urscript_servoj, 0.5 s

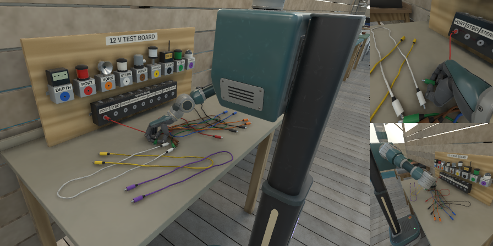R joints 43 49 -83 98 60 -21 32, 454 -47 -4, -20 40 -89, 89 46 1, 3, tips 18 32 106, 19 57 108, 6 44 74, -10 41 67, -21 39 60. Torso joints 757. Base. Camera -170 574 557, 53 -71 -46, -78 -62 5
servoj([0.7489, 0.8539, -1.4561, 1.7025, 1.0418, -0.3742, 0.5499])
rq_move(247)
set_thumb([0.018, 0.032, 0.106])
set_index([0.019, 0.057, 0.108])
set_middle([0.006, 0.044, 0.074])
set_ring([-0.010, 0.041, 0.067])
set_little([-0.021, 0.039, 0.060])
set_torso([0.757])
set_base([0.000, 0.000, 0.0000])

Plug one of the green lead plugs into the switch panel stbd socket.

servoj([0.7449, 0.8534, -1.4569, 1.6997, 1.0420, -0.3707, 0.5507])
rq_move(255)
set_thumb([0.019, 0.045, 0.101])
set_index([0.021, 0.046, 0.102])
set_middle([0.006, 0.044, 0.068])
set_ring([-0.010, 0.041, 0.061])
set_little([-0.020, 0.040, 0.055])
